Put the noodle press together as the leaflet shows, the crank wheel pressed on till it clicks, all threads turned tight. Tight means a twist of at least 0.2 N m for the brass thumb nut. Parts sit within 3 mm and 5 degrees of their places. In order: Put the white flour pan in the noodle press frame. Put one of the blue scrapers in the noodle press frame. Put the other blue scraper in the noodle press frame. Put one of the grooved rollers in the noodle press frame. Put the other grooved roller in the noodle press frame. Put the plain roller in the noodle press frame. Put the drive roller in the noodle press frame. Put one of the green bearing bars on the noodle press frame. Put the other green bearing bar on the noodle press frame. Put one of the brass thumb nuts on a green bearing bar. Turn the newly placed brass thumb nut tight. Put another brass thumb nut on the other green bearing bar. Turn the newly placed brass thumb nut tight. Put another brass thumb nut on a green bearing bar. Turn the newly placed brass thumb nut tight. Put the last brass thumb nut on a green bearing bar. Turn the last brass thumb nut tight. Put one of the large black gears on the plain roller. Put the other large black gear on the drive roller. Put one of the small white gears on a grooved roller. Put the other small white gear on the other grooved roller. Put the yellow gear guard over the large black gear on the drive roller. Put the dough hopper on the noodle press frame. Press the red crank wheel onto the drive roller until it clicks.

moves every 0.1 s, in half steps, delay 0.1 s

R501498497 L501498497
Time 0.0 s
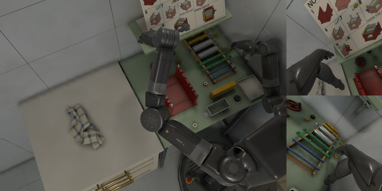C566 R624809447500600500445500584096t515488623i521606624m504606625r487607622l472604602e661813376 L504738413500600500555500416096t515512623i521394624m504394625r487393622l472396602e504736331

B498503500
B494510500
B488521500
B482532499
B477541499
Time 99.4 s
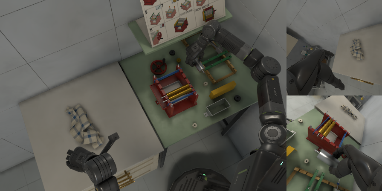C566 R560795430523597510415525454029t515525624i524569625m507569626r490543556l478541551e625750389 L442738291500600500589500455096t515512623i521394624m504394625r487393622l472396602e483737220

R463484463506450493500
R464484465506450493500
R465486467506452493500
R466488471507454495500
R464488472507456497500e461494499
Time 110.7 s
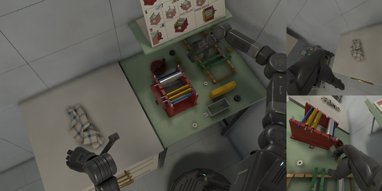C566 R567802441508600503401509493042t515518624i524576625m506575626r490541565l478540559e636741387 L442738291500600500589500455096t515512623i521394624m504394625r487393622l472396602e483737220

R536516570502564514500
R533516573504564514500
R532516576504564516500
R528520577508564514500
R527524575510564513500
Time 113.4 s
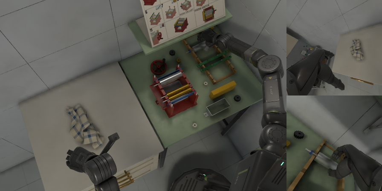C566 R579822478492598515453483587042t515518624i524576625m506575626r490541565l478540559e630746388 L442738291500600500589500455096t515512623i521394624m504394625r487393622l472396602e483737220

R499522498
R499512498
R501502497
hold
hold
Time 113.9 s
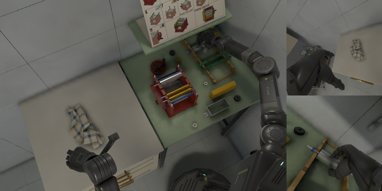C566 R579827479492599515454483587042t515518624i524576625m506575626r490541565l478540559e628750389 L442738291500600500589500455096t515512623i521394624m504394625r487393622l472396602e483737220

Rt500505500i500495500m500495500
R500496496
Ri500495500m500494500
Rt500504500i500495500m500499500
Rt500504500i500499500
Rt500507499i500495499m500495498
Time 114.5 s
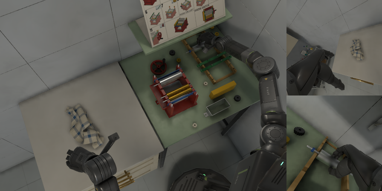C566 R579827479492598515454483587033t515523625i524571626m506571626r490541565l478540559e627750389 L442738291500600500589500455096t515512623i521394624m504394625r487393622l472396602e483737220

Rt502525492i498486496m500485495r500500498l501500498
Rt504540482i497477492m499478490r500500497
R500492496t504540482m499479491l501500497
R500484496t504538484r500500497
R500476496t504535485i498480494m500481493r500500497l500500498
R500474496t503532488i499483495m500483494l500500498
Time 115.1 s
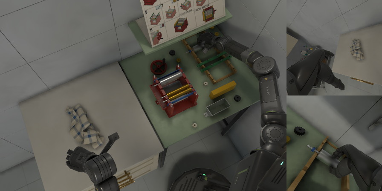C566 R579827479492599515453483587028t515525624i523569625m505569625r490541562l479540556e628749389 L442738291500600500589500455096t515512623i521394624m504394625r487393622l472396602e483737219

R502478495t502526492i499486497m500487496r500500497l500500498
R500482496t501520494i499489498m500490497l500501498
R500486496t501515496i499492498m500492497r500501497l500501498
Rt500511497i499494498m500494498l500501498
Rt500509498i499495499m500495499l500501498
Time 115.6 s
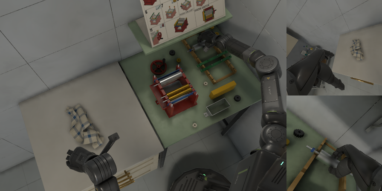C566 R579824479492599515453483587030t515524624i524569626m506569625r490541558l479540553e629748388 L442738291500600500589500455096t515512623i521394624m504394625r487393622l472396602e483737219

Rt501513497i499494499m500494498r500501499
Rt502520495i499491498m500491497
Rt502525493i499489497m499488496r499501499
Rr499501499
Ri499488497
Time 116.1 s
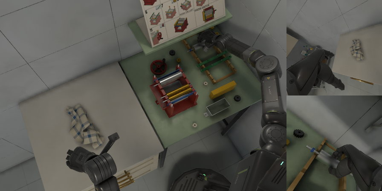C566 R579824479492599515454483587029t515524624i524568625m506568625r490542556l478541551e629747388 L442738291500600500589500455096t515512623i521394624m504394625r487393622l472396602e483737219

R501484491500494500500t502523493i499489497
R499474487499488498500t502522494m500489496
R499464481497480499500t502521494i499490497m500490496
R496458476497476499500m500490497
R494454466497468497500t501520495i499491498
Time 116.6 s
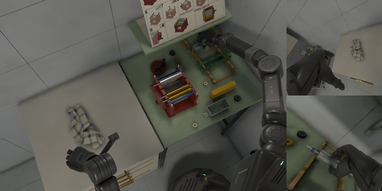C566 R579821478492599514447484583029t515524624i524568625m506568625r490543556l478542551e632747388 L442738291500600500589500455096t515512623i521394624m504394625r487393622l472396602e483737219

R491452458497462497500m500491497
R485450448496456495500
R482452442496452495500t501519495
R480454437496450495500t501518495i499492498m499491497
R481458434496448495500t501517496m499492497
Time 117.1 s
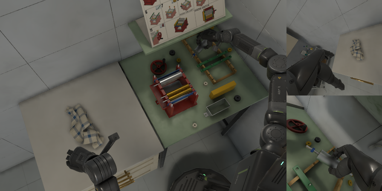C566 R576810467491599508423488562030t515524624i524568625m507568626r490543556l478542551e639743386 L442738291500600500589500455096t515512623i521394624m504394625r487393622l472396602e483737219

R479462433496448495500
R479464433497448493500
R477466434497450493500
R476468437497450493500
R475470439500450494500
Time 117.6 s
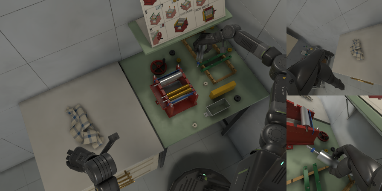C566 R570802452494600502403494523030t515523625i524568625m506568626r490543556l478542551e642742386 L442738291500600500589500455096t515512623i521394624m504394625r487393622l472396602e483737219

R475472439500448494500
R473472442500448494500
R472474443500448494500e470494511
R472476444501450493500
R471476447501450493500
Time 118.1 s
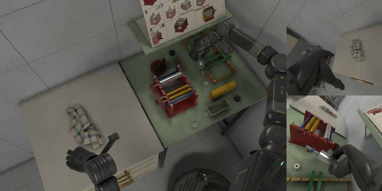C566 R563796436500600501403500476030t515523625i524568625m506568626r490543556l478542551e636741388 L442738291500600500589500455096t515512623i521394624m504394625r487393622l472396602e483737219

R472478449503450492500
R470480450504448494500
R470482450504448494500
R469484452502450495500
R468484455505450496500
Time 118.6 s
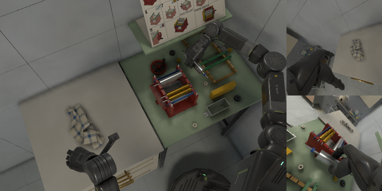C566 R557793426504600505420506440030t515524625i524568625m506568626r490543556l478542551e628741389 L442738291500600500589500455096t515512623i521394624m504394625r487393622l472396602e483737219

R469486457505450496500e451490507
R467486457505450496500
R468488459505450496500
R465488458506450498500t502517495
R466492460507450497500
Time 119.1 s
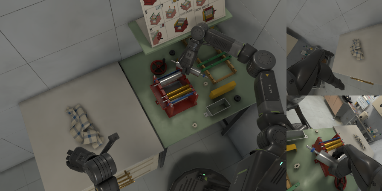C566 R549791416505599510453511413030t515524625i524568625m506568626r490543556l478542551e617739390 L442738291500600500589500455096t515512623i521394624m504394625r487393622l472396602e483737220

R465494463508450499500
R464496465506448500500t502521495i498490498m500490497
R464500465506448500500t502524493i498488497m500489496
R467502468506450500500t502525493m499488496
R471506471506454500500t502523494
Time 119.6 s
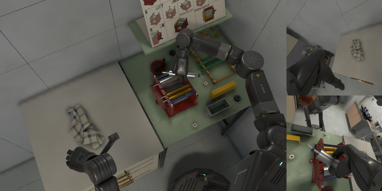C566 R539791408499599517495517402029t516524624i524569626m507568626r490543556l478542551e605739390 L442738291500600500589500455096t515512623i521394624m504394625r487393622l472396602e483737220

R474508474507456501500t502521494i499489497m499489496
R478510479505460502500t502519495m500490497e465498493
R484512483505464502500t501517495i499491497m500491497e470500495
R488512488504472500500t501516496i499491498m500492497e476500495
R492516490503478501500t501515496i499492498e485504495
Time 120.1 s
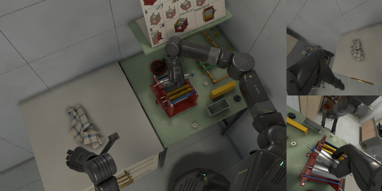C566 R532794403491598520530522407029t516524624i524569626m506568626r490543556l478542551e596739388 L442737291500600500589500455096t515512623i521394624m504394625r487393622l472396602e483736219

R495506493503484501500t501518495i499490498m500491497
R498504494503488501500
Rt501519495m500490497
R500498496
hold
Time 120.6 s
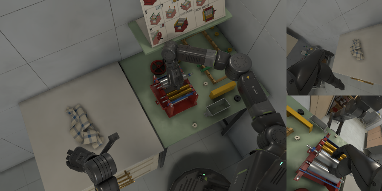C566 R531797402488597521542524413030t516524624i524569626m506569626r490543556l478542551e594740387 L442738291500600500589500455096t515512623i521394624m504394625r487393622l472396602e483737220

Rt500517496m499491497
hold
hold
Rt501516496i499492498m500492497
hold
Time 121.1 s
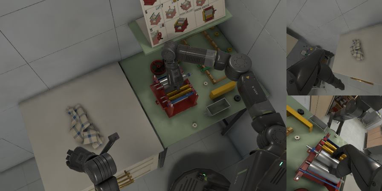C566 R531798402488597521542524413030t515524624i524569626m506569626r490543556l478542551e594740387 L442738291500600500589500455096t515512623i521394624m504394625r487393622l472396602e483737220

Rt501515496
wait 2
R504494498500498500500t501517496i499491498m500491497
R504496498t501518496
R502502499500498500500
R501508497m499491497
R501512497t501516496
R503512497t501515496i499492498m499492497
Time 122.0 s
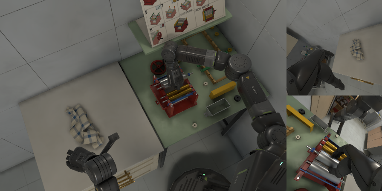C566 R531799403488597521543524413030t515524625i524569626m507569626r490543556l478542551e594741387 L442738291500600500589500455096t515512623i521394624m504394625r487393622l472396602e483737220

R502506495t501514497i499493498
R500500496t501513497m500493498
Rt501515497m500493498
Rt501517496i499492498m500492498
Rt501518495i499491498m500492497
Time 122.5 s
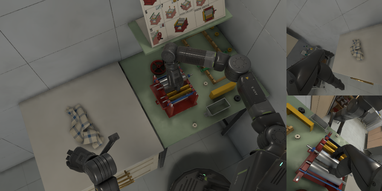C566 R531801403488597520543524413030t516524625i524569626m506568626r490543556l478542551e594742387 L442738291500600500589500455096t515512623i521394624m504394625r487393622l472396602e483737220

hold
Rt500517496
hold
hold
Rt500509498i499495499m500496499
R503496497t500501500i500501500m500501500
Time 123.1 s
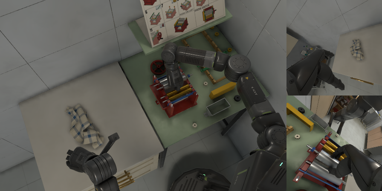C566 R531801403488597520543523413029t516524625i524569626m506568626r490543556l478542551e593742387 L442738291500600500589500455096t515512623i521394624m504394625r487393622l472396602e483737220

R503494497t500499500
R501494497t500499500i500502500m500502500
R501494497t500498500i500502500m500502500
Rt500497500i500502500m500502500
Ri500503500m500504500r500500503l500500502
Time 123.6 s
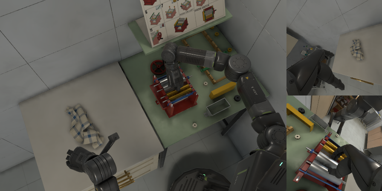C566 R531801403488597520543523413034t516522625i524571626m506570626r490543556l478542551e594742387 L442738291500600500589500455096t515512623i521394624m504394625r487393622l472396602e483737220

Rt499498500r500499504l500499503
Rr500498507l501498506
Rt499500500m500502500
Rm500502499r500501503l500500503
Rr500500502l500500502
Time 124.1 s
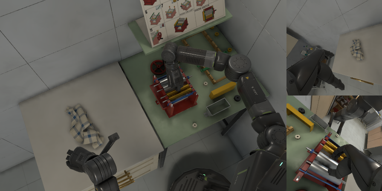C566 R531800403488597521543524413040t515519625i524574626m507574626r490541563l479539557e594741387 L442738291500600500589500455096t515512623i521394624m504394625r487393622l472396602e483737220

Rr500500502
R501498497
Rl501500501
Rr500499501
hold
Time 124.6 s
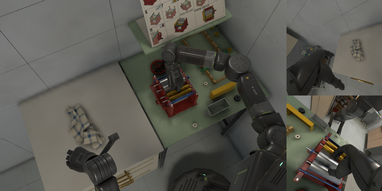C566 R531800403488597521543524413040t515519625i524574626m507574625r490541565l478539559e594742387 L442738291500600500589500455096t515512623i521394624m504394625r487393622l472396602e483737220

Rm499500501
hold
R501488497
R501468497
R509458505500512500500
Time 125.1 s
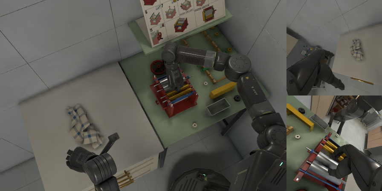C566 R531799403488597521543524413040t515519625i524574626m506574626r490540566l479540559e594741387 L442738291500600500589500455096t515512623i521394624m504394625r487393622l472396602e483737220

R524466516500534500500m501500500
R535482527500552500500t500506500i500494500m501495500
R539494531500560500500
R539498531497560499500t500506500i500493500m500494500
R538500529497558499500t500501500i500498500m500499500e542500506
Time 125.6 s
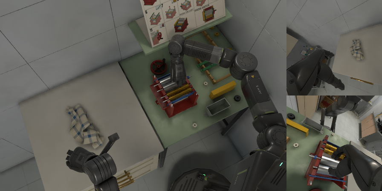C566 R537794408495597523516523404032t515524625i524570626m506570626r490540566l479540559e601740389 L442738291500600500589500455096t515512623i521394624m504394625r487393622l472396602e483737220

R536500528498554501500t501512497i499493498m500494498r500500499l500500499e544496506
R533500527500552500500t500502500i500498500m500497500r501500500l500499500
R536500528500552500500t500508498i500495499m500496499r500500499
R537498530498554501500t501516495i499492498m499492497r500500497l500500498
R540502533498556501500t500497500i500502500m500501500r500500501l500500501
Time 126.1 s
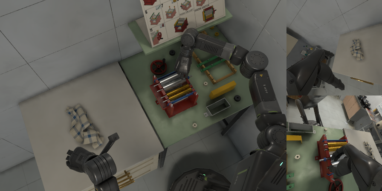C566 R546795415506598521471522407018t515531624i524564625m506565625r490540566l479539559e612740390 L442738291500600500589500455096t515512623i521394624m504394625r487393622l472396602e483737220

R543506534498560501500t499492502l500500501
R543508536498562501500r500500502
R543508536499564503500
R544510538499564503500
R546510537499564503500
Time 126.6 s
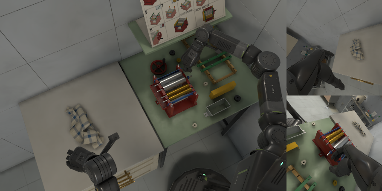C566 R556797424515598514428520434021t515529624i524565625m506566625r490540566l478539560e625741390 L442738291500600500589500455096t515512623i521394624m504394625r487393622l472396602e483737220

R546512537499562503500
R546514537499562503500
R547516539499564503500
R547516539499564503500
R547514539502564504500
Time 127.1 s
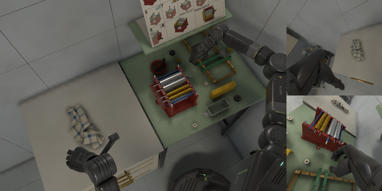C566 R568801434517598503403518481022t515529624i524565625m506566625r490540566l478539560e637741387 L442738291500600500589500455096t515512623i521394624m504394625r487393622l472396602e483737220

R547516539502564504500
R549516540502564504500
R549518540502564504500
R549520540502564504500
R549522538502564504500
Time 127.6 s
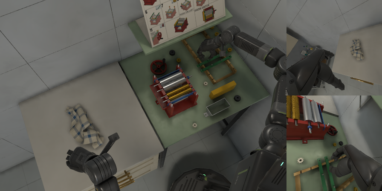C566 R579806445514599495407515534022t515529624i524565625m506566625r490540566l478539560e646740384 L442738291500600500589500455096t515512623i521394624m504394625r487393622l472396602e483737220

R546526537503564503500
R543532534503562503500
R536540528503560501500
R527544519503554501500
R515536509503540501500
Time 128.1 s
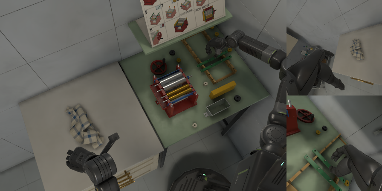C566 R590815454507599490442512580022t515529624i524565625m506566625r490540566l478539560e649740383 L442738291500600500589500455096t515512623i521394624m504394625r487393622l472396602e483737220

R508518503
hold
R503496497
hold
hold
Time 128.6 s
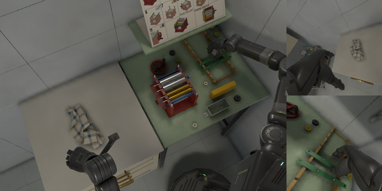C566 R592819456505599490452511587022t515529624i524565625m506566625r490540566l478539560e649741383 L442738291500600500589500455096t515512623i521394624m504394625r487393622l472396602e483737220

hold
R502504495500502500500
R501512493500504500500
R501518491
R501518493
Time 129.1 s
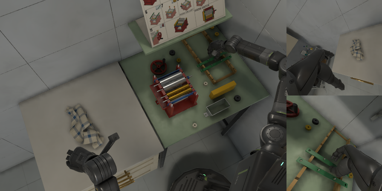C566 R592821455505599490454511588022t515529624i524565625m506566625r490540566l478539560e649741383 L442738291500600500589500455096t515512623i521394624m504394625r487393622l472396602e483737220

R502518495
R503518497
R501510497
hold
hold
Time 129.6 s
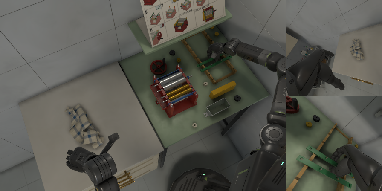C566 R592825455505599490454511588022t515529624i524565625m506566625r490540566l478539560e648742383 L442738291500600500589500455096t515512623i521394624m504394625r487393622l472396602e483737220

Rt500503500i500498500m500498500
Rt500505500i500496500m500496500
Ri500496500m500496500
Rt500504500i500495500m500496500
Rt500504500i500495500m500496500
Rt501507498i499497499m500497499
R500498496t503525489i498488495m499489494r500500498l501501498
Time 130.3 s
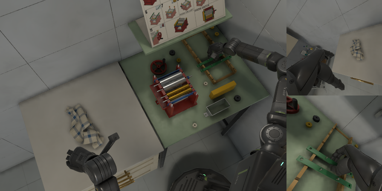C566 R592825455505599490454511588012t515534625i524560626m506561625r490540566l478539560e648742383 L442738291500600500589500455096t515512623i521394624m504394625r487393622l472396602e483737220

Rt506539478i497481491m499482490r500500497
Rt505536481r500500497l501500497
R501490497t505536481i496480491m498481490r500500497l500500497
R501486497t504534482i495481492m495482491r500500497
R501480497t503532484i495483493m495484492r500500497l500500498
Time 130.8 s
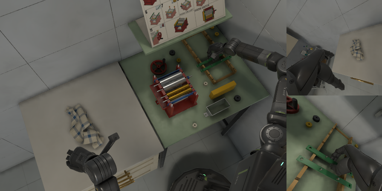C566 R592825455505599490454511588008t516537623i526559625m510559624r490540563l479539556e648741383 L442738291500600500589500455096t515512623i521394624m504394625r487393622l472396602e483737220

R500482496t503528487i496485494m497485493r500500497l500501498
R501486497t503526488i497485494m499486493l500501498
R501492497t503525489i498486495m498487494r500501497l500501498
Rt503524490l500501498
Rt503523490i497487495m499488494
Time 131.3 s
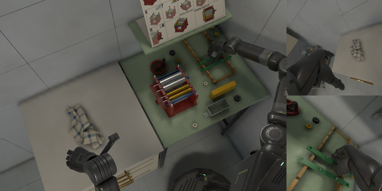C566 R592822455505599490454511588008t515537623i524560625m507560625r490540558l478541553e649741383 L442738291500600500589500455096t515512623i521394624m504394625r487393622l472396602e483737220

Rr499501499l500501499
Rt503522491i497488495m499488495
Ri498487495r500501499
Rt503524490i498486495m499487494r500502499
hold
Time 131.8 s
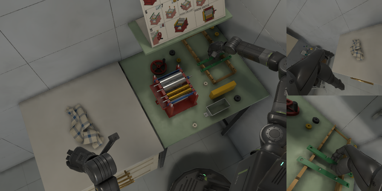C566 R592822455505599490454511588008t515536624i524560625m507560625r490542556l478542551e649741383 L442738291500600500589500455096t515512623i521394624m504394625r487393622l472396602e483737220

R498492496500496500500
R496482495500492500500t503523490i498487495m498488494
R491470493500484500500
R486462488501478502500t502522491i498488495
R477458481501470502500
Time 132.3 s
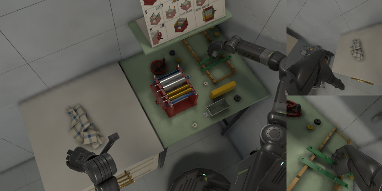C566 R591819454506599491447511584008t515536624i524560625m506560625r490543556l478542551e650740383 L442738291500600500589500455096t515512623i521394624m504394625r487393622l472396602e483737220

R469456474501464502500
R457456466501458502500t503523490i497487495
R449458456501452502500
R436458445502446504500t503525490m499487494
R427462435501442502500t503526489i498486495
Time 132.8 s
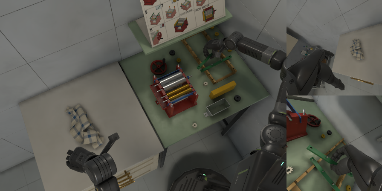C566 R583810448507600493425510565008t515536624i523560625m506560625r490543556l478542551e651739382 L442738291500600500589500455096t515512623i521394624m504394625r487393622l472396602e483737220

R424464432501442502500i498485494m499486493
R421464431499444503500m500487493
R423464430499448503500t503525489i498486494
R423466430499450503500m500487494
R420466427501450502500
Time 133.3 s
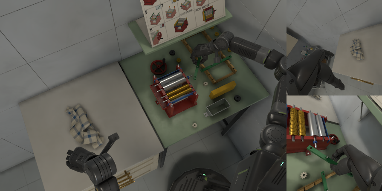C566 R562801431508600497402508519008t515536624i524559625m507560625r490543556l478542551e644741385 L442738291500600500589500455096t515512623i521394624m504394625r487393622l472396602e483737220

R414466423499452503500
R410464419499454503500e440506518
R410466419499458503500e435502516
R407466418499462503500e430502514
R403468413499466503500e421500514
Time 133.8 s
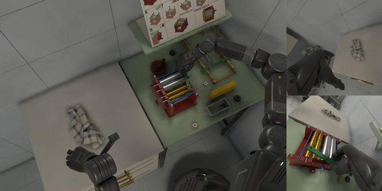C566 R543794414506600500402506483008t515536624i524559625m507560625r490543556l478542551e633742388 L442738291500600500589500455096t515512623i521394624m504394625r487393622l472396602e483737220

R401474414499470503500e417502509
R404486416499474503500
R423504430497480503500
R449526452497486503500
R475528476499492503500
